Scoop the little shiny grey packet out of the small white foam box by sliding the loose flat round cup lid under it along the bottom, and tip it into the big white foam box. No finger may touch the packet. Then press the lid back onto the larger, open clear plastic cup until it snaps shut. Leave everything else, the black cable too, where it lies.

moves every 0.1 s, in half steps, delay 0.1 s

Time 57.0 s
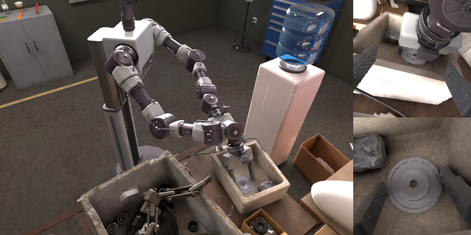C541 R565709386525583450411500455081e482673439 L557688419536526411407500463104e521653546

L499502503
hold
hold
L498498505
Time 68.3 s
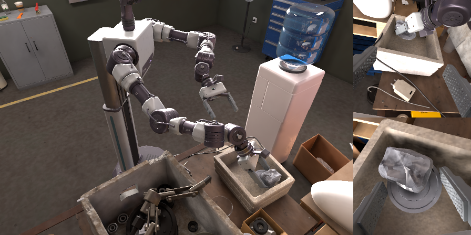C541 R584698387559576471455500410081e484660432 L550665447539539417410500457104e537637569

hold
L497500503
hold
L497496503
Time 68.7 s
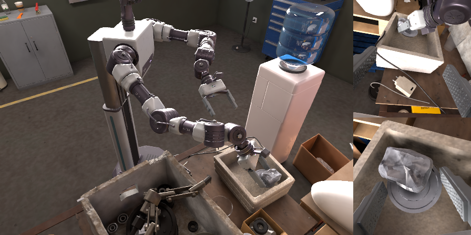C541 R584698387559576471456500410081e484659432 L550664449539541418410500457104e538636570

hold
hold
R496496506
hold
hold
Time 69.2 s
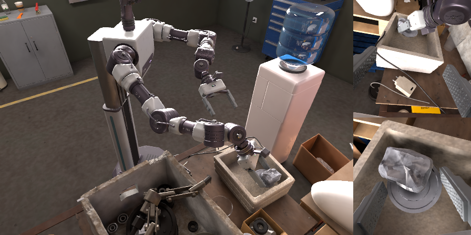C541 R584698387559576471456500410081e484659432 L550664449539541418410500457104e538635570

hold
R495492504 L497494503
R495482504e507488506 L497484503e498486496
R497466503e507472506 L497470503e498470496
R498452505e507456506 L497454503e498456496
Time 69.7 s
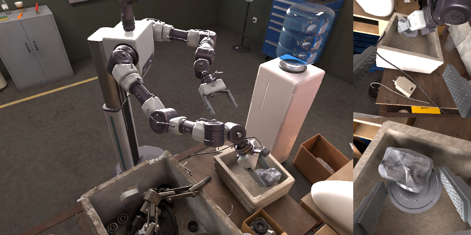C541 R584697387558576471456500410081e484659432 L550664449539541418410500457104e538635570

R496440506e508444503 L497442503e498450496
R496438506e505442502 L497440503e498448496
R495442504e505444502 L497444503e498450496
R497450503e505446502 L497450503e498454496
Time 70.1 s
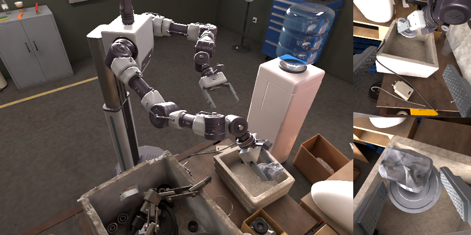C541 R584687387559576471456500410081e484651432 L550654449539541418410500457104e538625570

R497450503e505446502 L499448503e498452496
R497448503e505446502 L497450503e498452496
R495446504e505446502 L497448503e498452496
R495448504e505446502 L495450504e498454496
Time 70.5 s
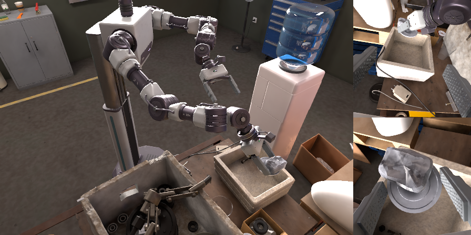C541 R584678387559576471456500410081e484641432 L550644448539541418410500457104e538615570

R495450504e505448502 L497452503e498456496
R497454503e505450502 L497456503e499458498
R498464505e504456505 L499466503e499466498
hold
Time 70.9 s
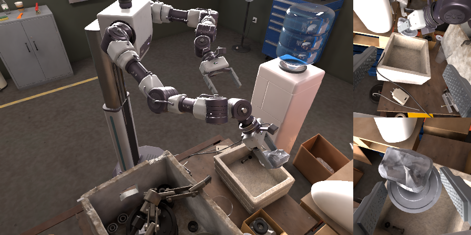C541 R584668387559576471456500410081e484632432 L550635449539541418410500457104e538607570

hold
hold
hold
L497494503
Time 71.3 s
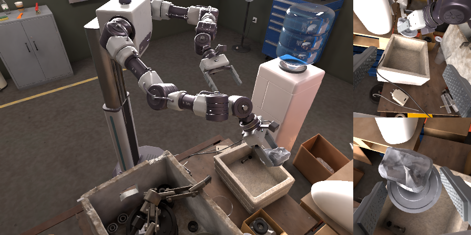C541 R584667387558576471456500410081e484630433 L550634448539541418410500457104e538604570

hold
R493490503
R486484504499504498500
R478474505499508498500
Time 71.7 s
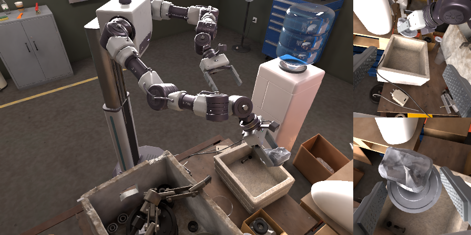C541 R584666387559576471456500410081e484630433 L550633448539541418410500457104e538604570

R468460506499512498500 L497498503
R456448505500518500500
R442436502500522500500
R425436499500526500500
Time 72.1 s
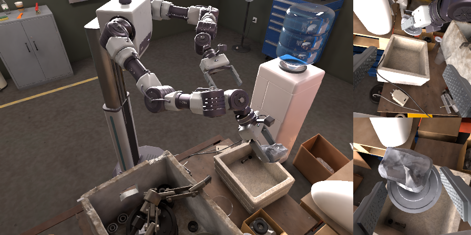C541 R579660387557575466449500414081e481632432 L550633448539541418410500457104e538604570

R411442492500528500500e504518514
R401452485500530500500e524532538
R394466480500530500500e543546566
R386482477498530501500e545552581
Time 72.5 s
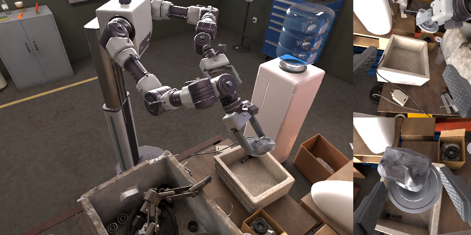C541 R563649385551574456435501424081e482636435 L550633448539541418410500457104e538604570

R376492473499532503500e529552573
R369496472500532504500e502550548
R365494469499532503500e479548521
R365494469499530503500e460546503
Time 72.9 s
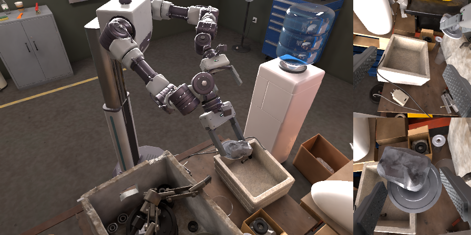C541 R542647379542574447421500439081e489645449 L550633449539541418410500457104e538604570

R369494467498530501500e452540491
R372494464500530500500e454530481
R375496462500530500500e461520476
R377498461501528502500
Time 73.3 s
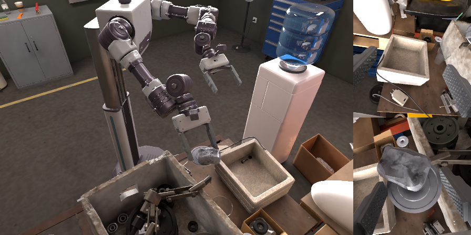C541 R517647372530574440410500456081e483653450 L549633448539541418410500457104e538604570

R377498457499528503500
R376498453500528500500
R376498449500528500500
R378500450500526500500
